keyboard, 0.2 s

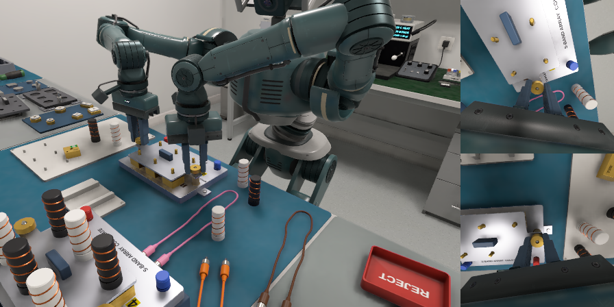R -223 369 728, 0 100 0, -86 0 51, 23. L -68 369 596, 0 100 1, 97 0 25, 23. Base. Camera 430, 1 49 87, 100 -3 0

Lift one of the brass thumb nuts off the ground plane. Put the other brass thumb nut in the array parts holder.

R> d1 r3 q3 x23 L> r3 q3 x23
